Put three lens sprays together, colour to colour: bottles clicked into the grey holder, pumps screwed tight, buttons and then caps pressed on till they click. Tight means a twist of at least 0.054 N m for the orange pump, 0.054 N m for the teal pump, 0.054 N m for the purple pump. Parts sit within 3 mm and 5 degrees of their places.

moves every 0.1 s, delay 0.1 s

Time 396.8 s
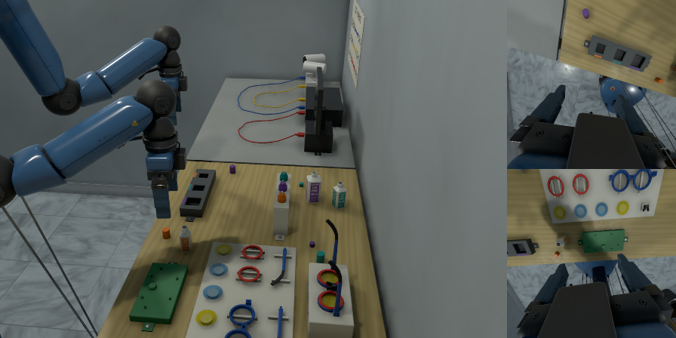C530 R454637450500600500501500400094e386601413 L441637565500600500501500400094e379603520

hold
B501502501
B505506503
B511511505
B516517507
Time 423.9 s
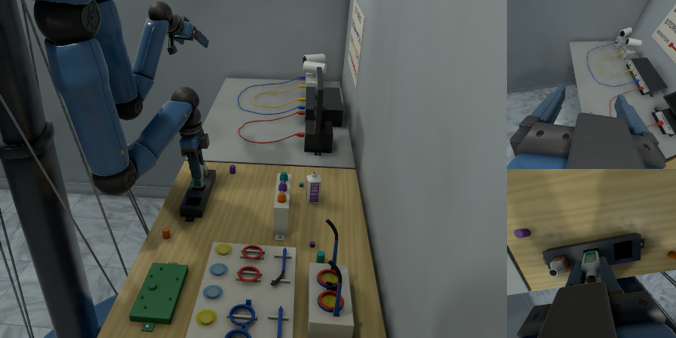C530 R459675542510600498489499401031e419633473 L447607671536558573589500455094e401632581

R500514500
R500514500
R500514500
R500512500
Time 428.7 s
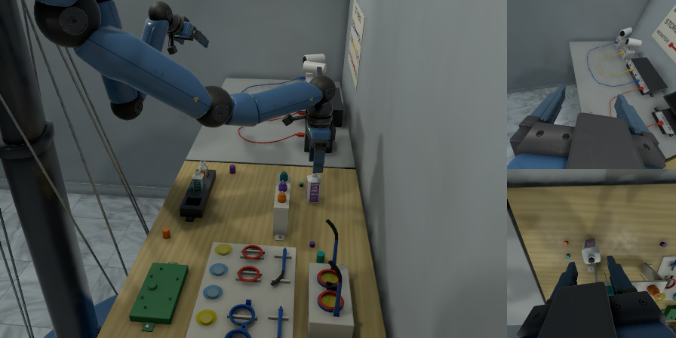C530 R546663536500600500505500400057e476601497 L447607671536558573589500455094e401632581

hold
hold
hold
R499507500
R498515500
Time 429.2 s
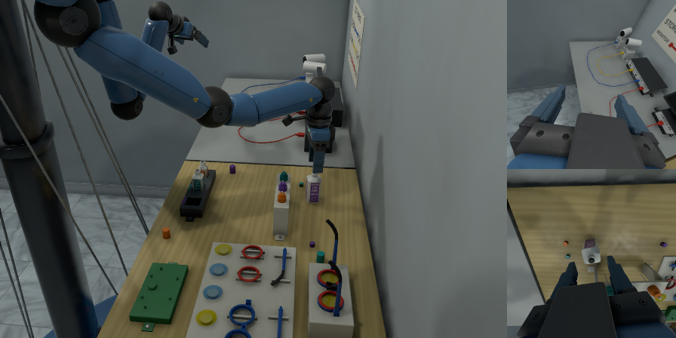C530 R546664536500600500505500400057e476601497 L447607671536558573589500455094e401632581

R498521500
R499524500
R500522500
R500518500
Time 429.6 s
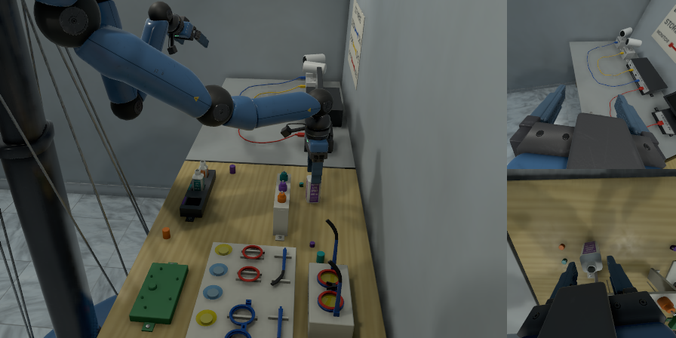C530 R545673536500600500505500400057e476600497 L447607671536558573589500455094e401632581

R500513500
R500509500
R500504500
hold
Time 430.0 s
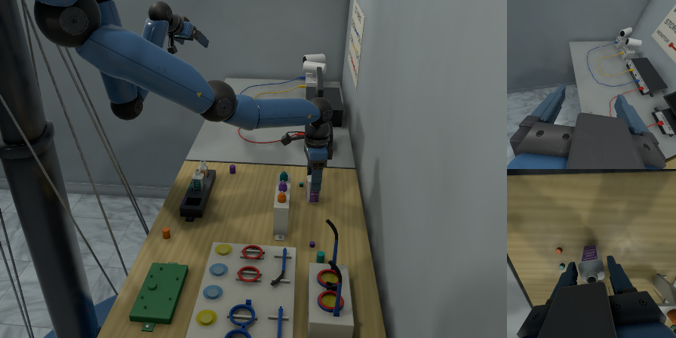C530 R545679536500600500505500400057e478598498 L447607671536558573589500455094e401632581

hold
R500500500500500500474
hold
hold
hold
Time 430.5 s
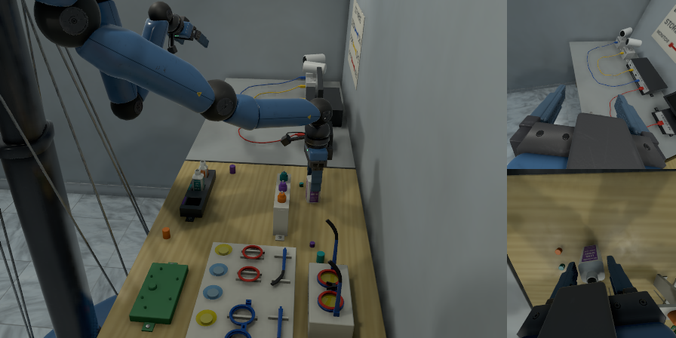C530 R545679536500600500505500400057e478597498 L447607671536558573589500455094e401632581

hold
hold
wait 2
R499500500500500500493
R499500500500500500504
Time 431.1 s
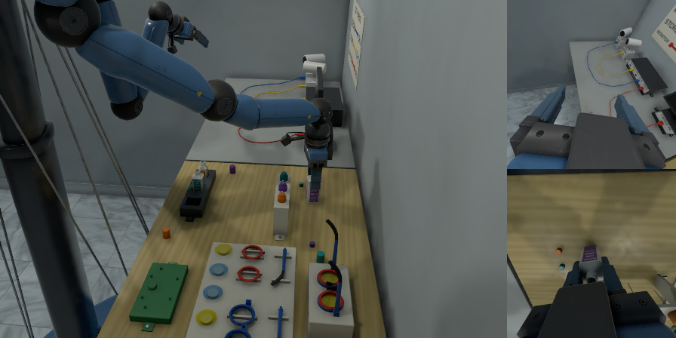C530 R545679536500600500505500400037e478598498 L447607671536558573589500455094e401632581

hold
hold
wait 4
R500498499 L500498500
R500492499e501491500 L500492500e500492500
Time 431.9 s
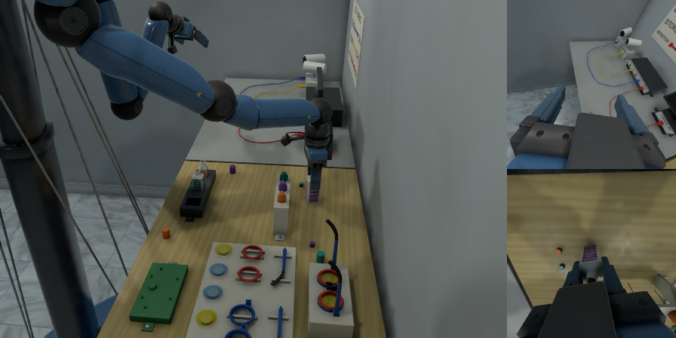C530 R545679536500600500505500400037e478598498 L447606671536558573589500455094e401632582

R500484500e501481501 L500484500e500483499
R500477501e500478500 L499477500e500478501
R499473500e498482499 L499474499e502478504
R499474499e498482499 L499475500e502479504
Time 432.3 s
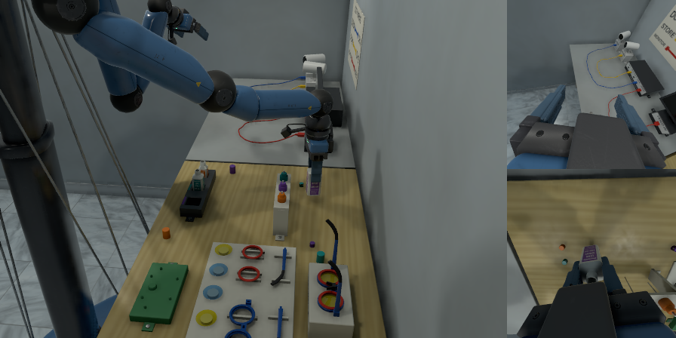C530 R545669536500600500505500400037e477590498 L447597671536558573589500455094e402624583

R500478499e500480500 L500478500e501479501
R500480500e501478500 L500480500e500480500
R500480500e501478501 L500480500e500480499
R500480500e501478501 L500480500e499480499
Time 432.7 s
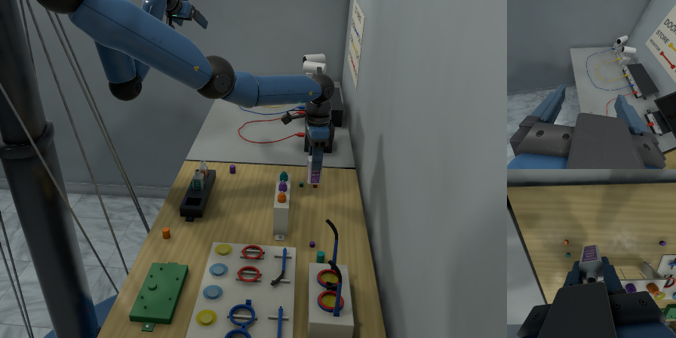C530 R545660536500600500505500400037e477581498 L447587671536558573589500455094e402614583

R500483500e502476501 L500484500e498480496
R500490500e502482501 L500491500e497487495
hold
hold
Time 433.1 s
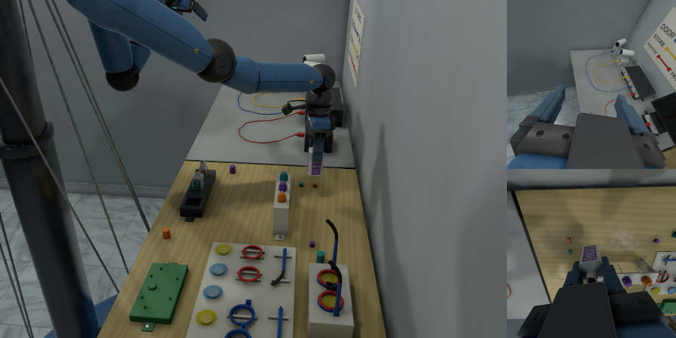C530 R545655536500600500505500400037e478574498 L447583671536558573589500455094e401609581

L500499500
R500500500
hold
R499493500
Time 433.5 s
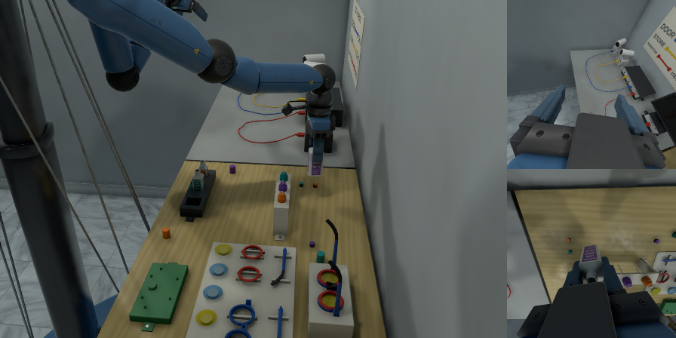C530 R545656536500600500505500400037e478574498 L447583671536558573589500455094e401609581

R499483500
R495476499
R489474498500501500500
R478478497
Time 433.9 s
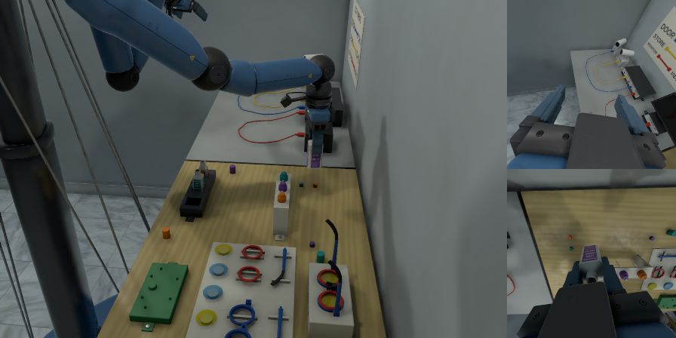C530 R543647535501600500504500400037e473580496 L447583671536558573589500455094e401609581

R467484496500502501500
R456493494500502501500
R449499493499502500500
R446504492499503500500
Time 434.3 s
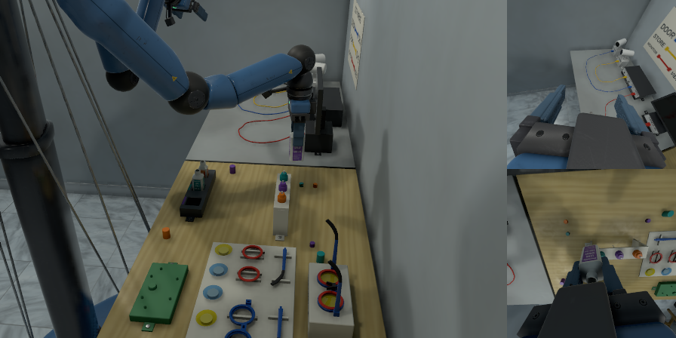C530 R525642533501600500502500400037e458594491 L447583671536558573589500455094e401609581

R446508492500503501500
R446510492500503501500
R446510493500503501500
R447509493500503501500
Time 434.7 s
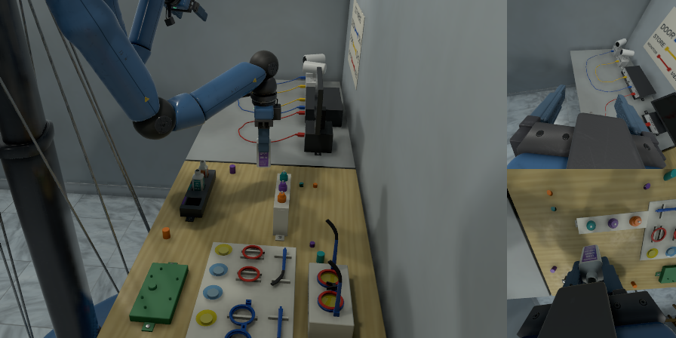C530 R501646530500600500497500400037e439604482 L447583671536558573589500455094e401609581

R447509493500503500500
R447510493500502500500
R447511492500502501500
R449513492500503501500
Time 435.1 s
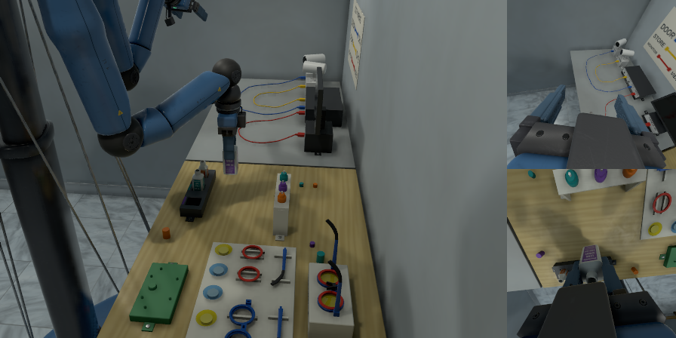C530 R478650527501600500493500400037e423609471 L447583671536558573589500455094e401609581

R451517493500503501500
R458521494
R466525495500502500500
R477526497
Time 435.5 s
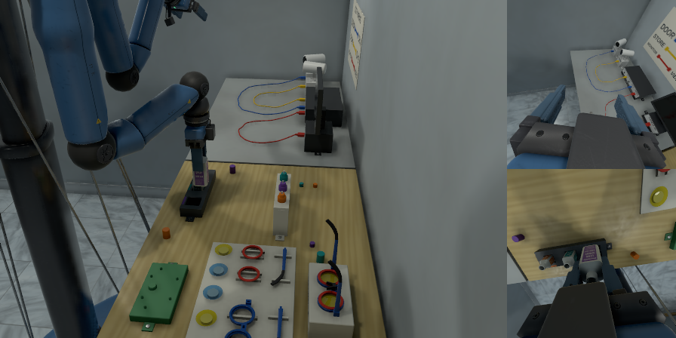C530 R459659524501600500489500401037e412610460 L447583671536558573589500455094e401609581

R488524499
R495518500
R499511500
R500505500 L500500500
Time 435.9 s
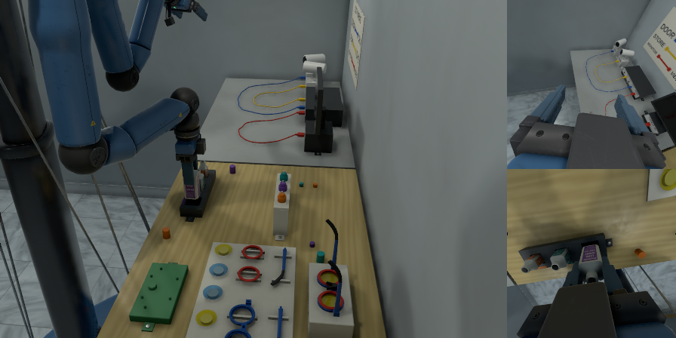C530 R456668524500600500489500401038e411610458 L447583671536558573589500455094e401609581

hold
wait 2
R501500500500500500490
hold
R500499500
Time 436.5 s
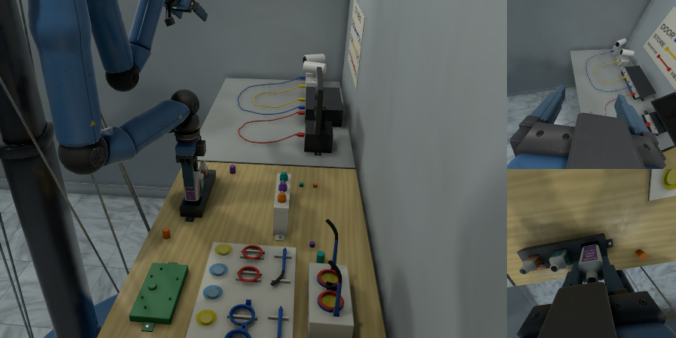C530 R456668524500600500489500401039e411610458 L447583671536558573589500455094e401609581

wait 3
R500500500
hold
hold
R500507500
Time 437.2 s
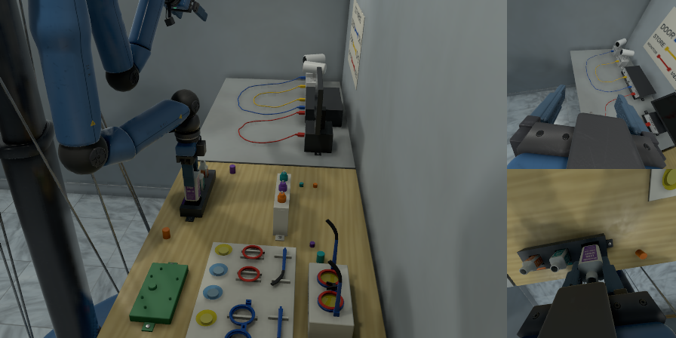C530 R456668524500600500489500401039e411610458 L447583671536558573589500455094e401609581

R500514500
R500515500
R500514500
R500514500
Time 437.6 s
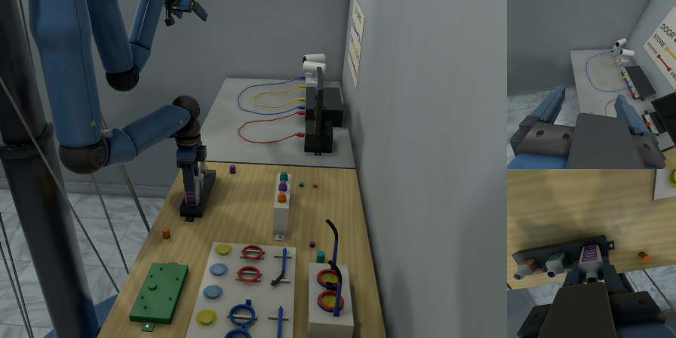C530 R456673524500600500489500401039e411610458 L447583671536558573589500455094e401609581

R500513500
R500512500
R500514499
R500515499
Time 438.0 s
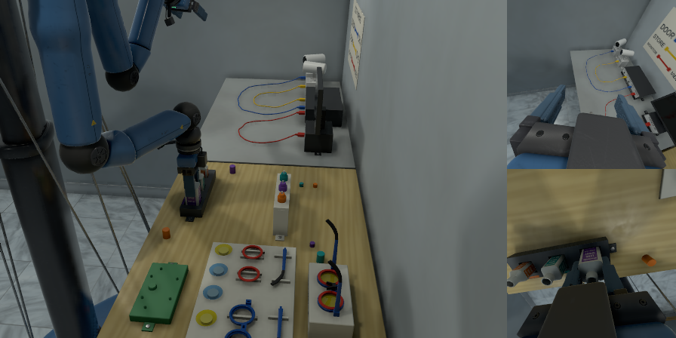C530 R456677524500600500489500401039e412609459 L446583671536558573589500455094e401609581

hold
hold
hold
R500509499
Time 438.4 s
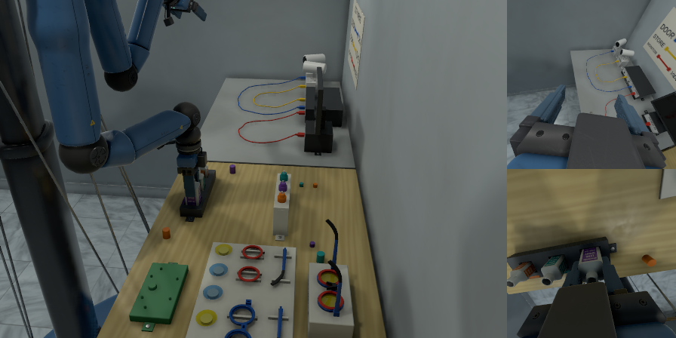C530 R456677524500600500489500401039e412610458 L446583671536558573589500455094e401609581

R500504499
R500501500
R500499500
R500498500
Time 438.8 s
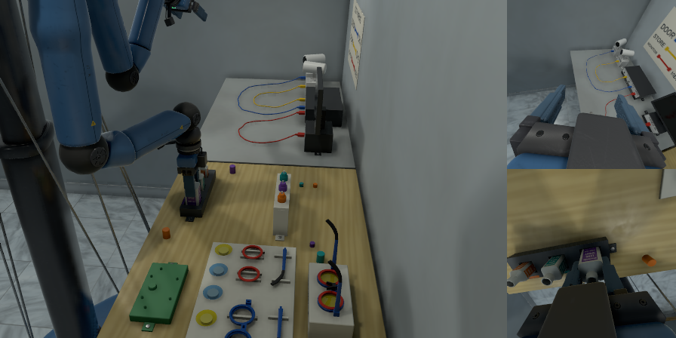C530 R456677524500600500489500401039e411610458 L447583671536558573589500455094e401609582

hold
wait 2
R500500500500500500515
R500501500
R500502500
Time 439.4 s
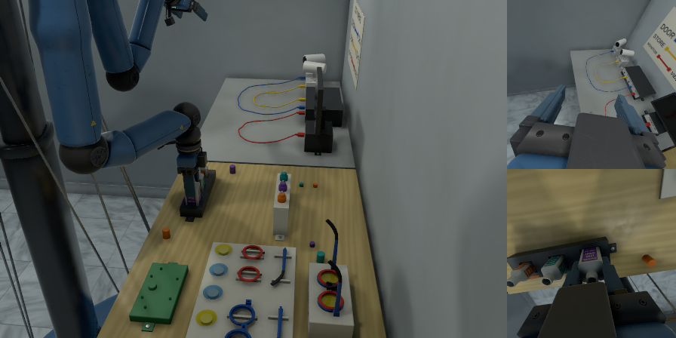C530 R456677524500600500489500401039e411610458 L447583671536558573589500455094e401609581

hold
hold
hold
hold
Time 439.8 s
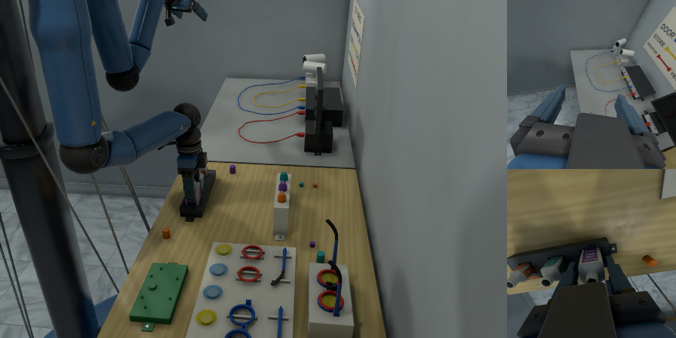C530 R456677524500600500489500401054e411610458 L447583671536558573589500455094e401609581

hold
R499490500 L501509496500501500460
R500479500 L504520491499502501460
R500469499 L509526479497504502460
R501463497 L515527467495506502500
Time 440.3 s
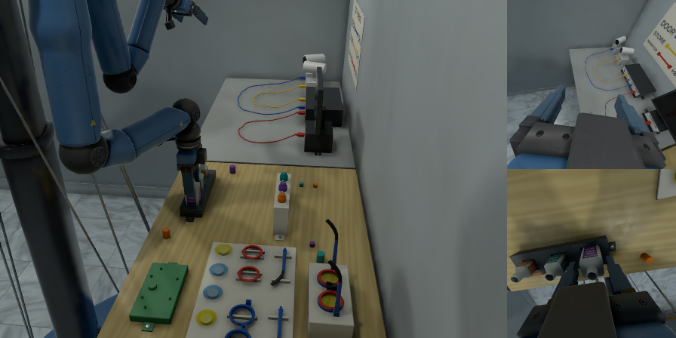C530 R456671524501600500489500401054e411610457 L448589669537559571588501453087e398610575

R507463489499501498500 L519524458494509503460
R514467479499503496500 L521521453494510504470
R519471469499504494500 L522518450494510504500
R523473462499505493500 L522517450493510504500
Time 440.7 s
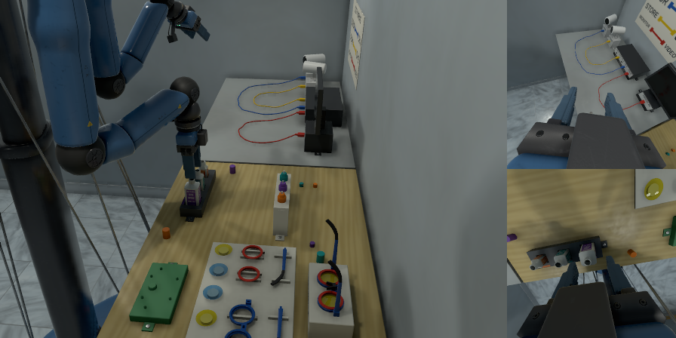C530 R460656517505600500486500401054e408609455 L457599650542567561582501442043e391610565

R525475458498505492500 L522516450493510505500
R525477457497506492500 L522516450494511505500
R524478456497506491500 L522517451494511505500
R524478456497506491500 L522517451493510506500
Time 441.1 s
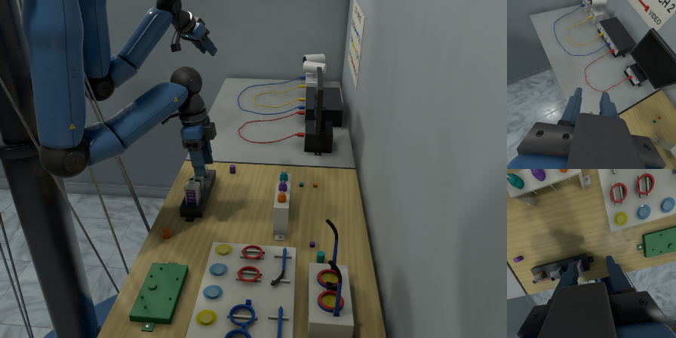C530 R471645499516599497478500403054e401608452 L466606627546575547572501430035e386609563

R523477455497506491500 L522517450494510506500
R523476455497506491500 L522516450494511506500
R522476454497506491500 L522516450494511506500
R521476454496506491500 L522516450495510506500
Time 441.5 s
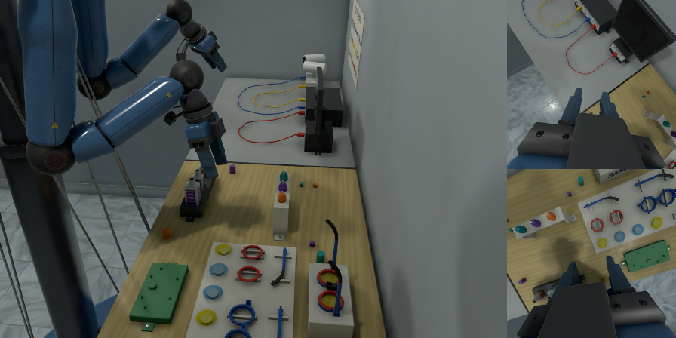C530 R480634480528596492469501405054e395607456 L476614605544583534560501420035e386609567

R519476454496506491500 L522516450495510506500
R519476453496506491500 L522516450495510507500
R518475453495506491500 L522516450495511507500
R517474453495506491500 L522516450496511507500
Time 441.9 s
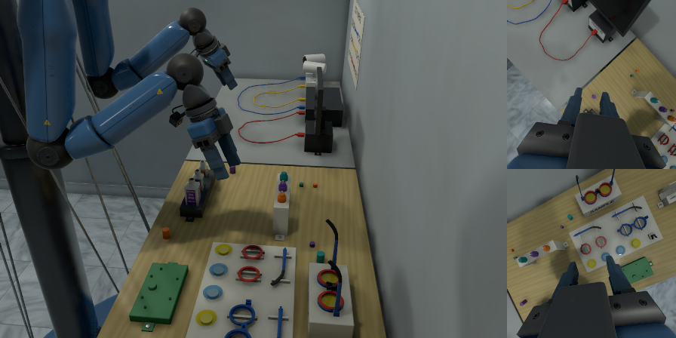C530 R488624459539591484461501408054e396608462 L485621583540589522547501412035e394610569

R515474452495506491500 L521516450496510507500
R514474451495507491500 L521515450496510507500
R513474451495507491500 L521515451496510507500
R512473451494506491500 L521515451497510508500
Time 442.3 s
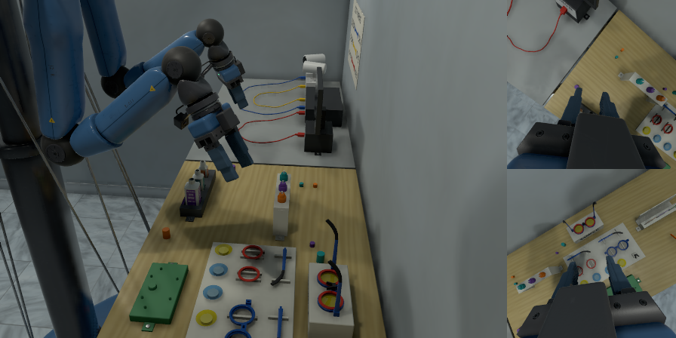C530 R494614441547585475453500412054e400609465 L493627564533593513535501406035e403609568

R510473451494506492500 L521515451497511508500
R509473451494507492500 L521515451497511507500
R507473452494507491500 L520515451498510507500
R505473452494507491500 L520514451498510508500
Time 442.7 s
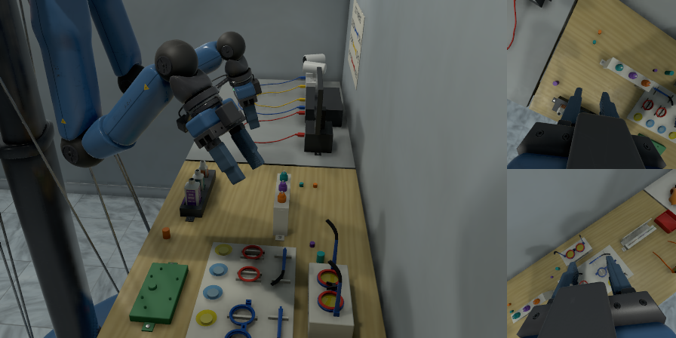C530 R499600417556574463444500417054e413610464 L503635540522597505518501402035e420606560

R504473452494507492500 L520514452498510508500
R503474453494506493500 L520515453499510508500
R502477459495505494500 L520517453499510507500
R501480466495505495500 L520519454499510507500
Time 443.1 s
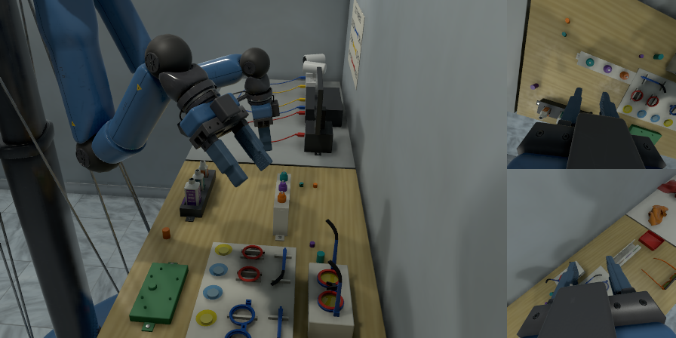C530 R500590399559565453437500422054e421609459 L510642521512599502504501400035e432600552

R500486476496504496500 L518523460499509506500
R499491485497502497500 L515525467499507505500
R499495493 L509524479499504503500
L505520489500502501500
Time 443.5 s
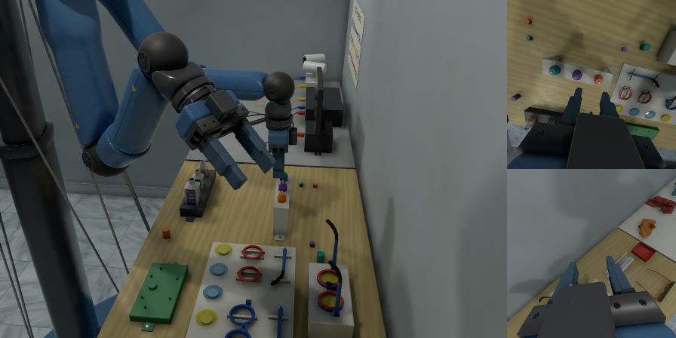C530 R500584387560559446433500425054e425609454 L517652503501600500491500400035e446589541

L503514496500501500500
R499499501 L502507499499501500500
L501504500
hold
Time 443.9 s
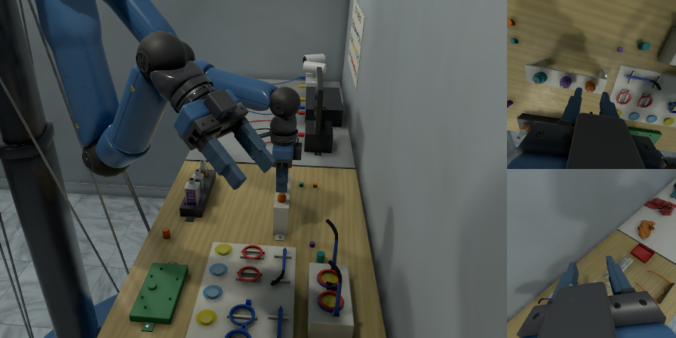C530 R500583387561558446433500425054e425609454 L519659500500600500488500401035e450584538

hold
hold
hold
L500506502
L501513503
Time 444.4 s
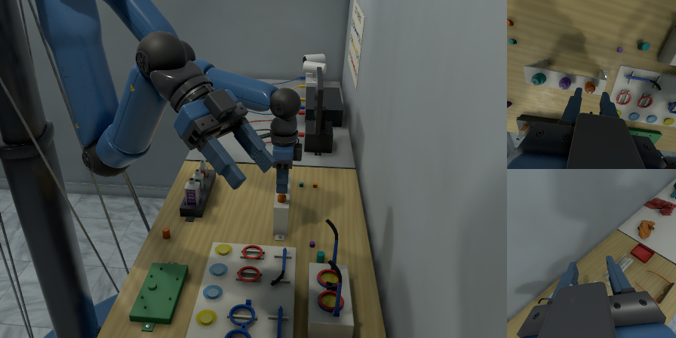C530 R500583386561558446433500425054e425609454 L519659500500600500488500401035e451584538

L501517502
L500516500
L499514500
L500510500
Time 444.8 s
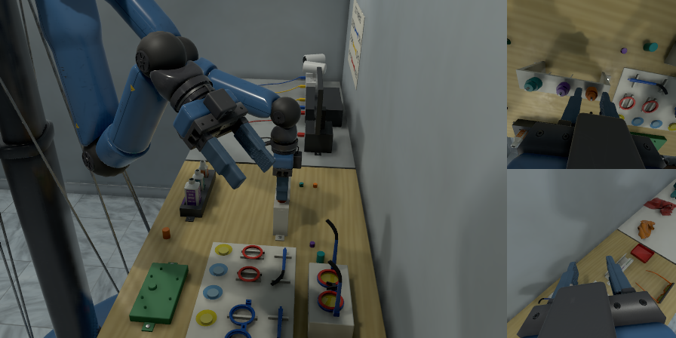C530 R500583387561558446433500425054e425609454 L519666501500600500488500401035e453581537

hold
hold
hold
L499500500500500500480
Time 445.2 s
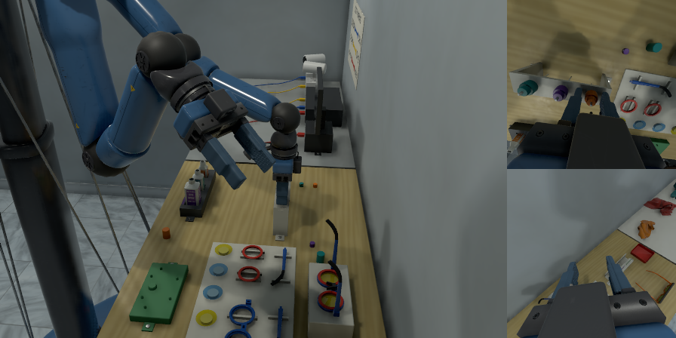C530 R500583387561558446433500425054e425609454 L519668501500600500488500401035e454580536

hold
hold
hold
hold
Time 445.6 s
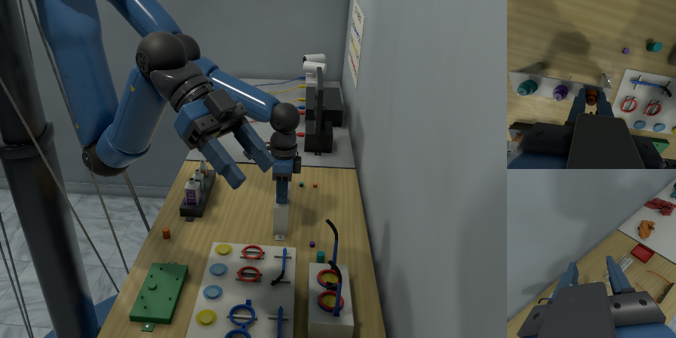C530 R500583386561558446433500425054e425609454 L519668501500600500488500401022e454580536

hold
L500500500500500500491
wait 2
L501489500
L501477500
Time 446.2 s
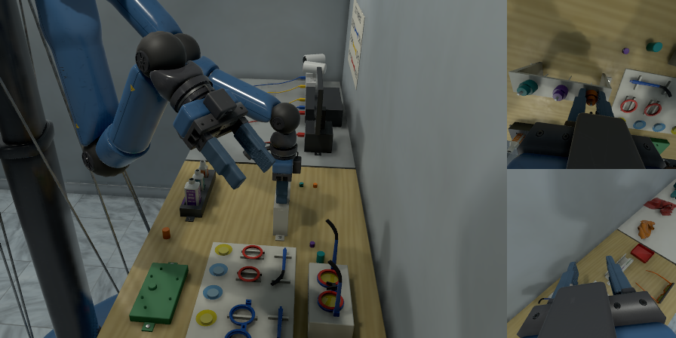C530 R500583387561558446433500425054e425609454 L519668501500600500488500401022e453581537

L499467500
L498461501500498500500
L494463506500492500500
L488470512501484501500
